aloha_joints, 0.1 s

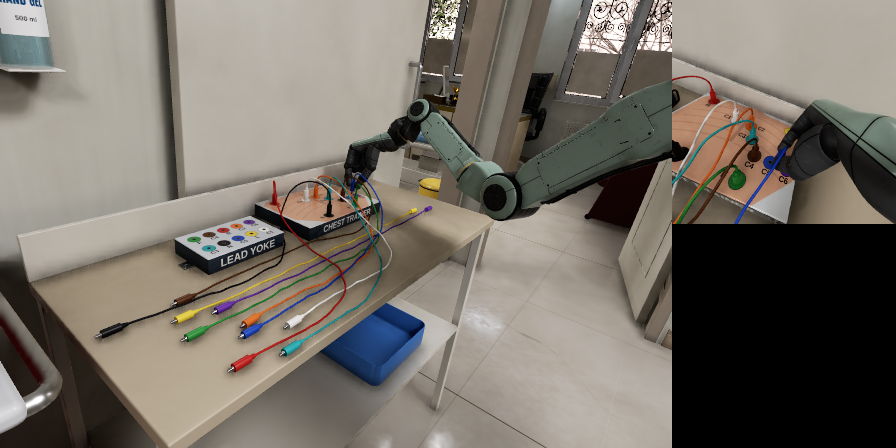R joints 4 39 77 30 -84 -10, 781 92 81, -8 33 -94, 95 32 3, 0, tips 19 43 148, 22 69 150, 8 54 76, -14 51 68. Torso joints 548. Base. Camera -114 749 424, 76 -52 -40, -53 -85 9
[0.067, 0.681, 1.342, 0.515, -1.460, -0.183, 0.00, 0.019, 0.043, 0.148, 0.022, 0.069, 0.150, 0.008, 0.054, 0.076, -0.014, 0.051, 0.068, 0.548, 0.000, 0.000, 0.000]

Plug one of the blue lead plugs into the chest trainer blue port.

[0.042, 0.671, 1.373, 0.459, -1.467, -0.179, 0.00, 0.021, 0.059, 0.143, 0.024, 0.054, 0.145, 0.008, 0.054, 0.076, -0.014, 0.051, 0.068, 0.548, 0.000, 0.000, 0.000]
